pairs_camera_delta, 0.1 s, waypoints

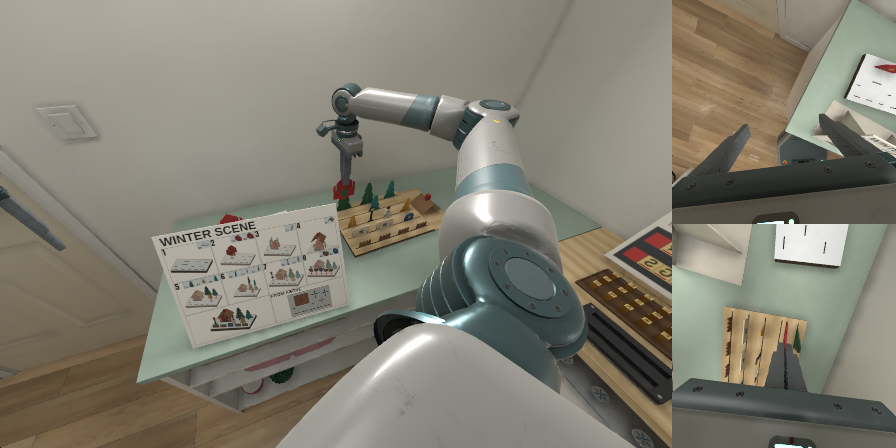R 32 -151 795, 0 71 70, -41 -64 65, 2. L -571 74 389, 0 72 69, 61 -55 57, 128. Base. Head -47 44. Camera 634, 0 -72 -70

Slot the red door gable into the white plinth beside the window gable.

R: position x=-112 y=+37 z=-21 rotation rx=-0.4 ry=+0.7 rz=+1.2 grip=-2 | L: position x=+0 y=+0 z=+0 rotation rx=+0.3 ry=+0.7 rz=+0.3 | base forward=+0 left=+0 turn_left=+0.0 | head pan=+0.1 tilt=+0.0
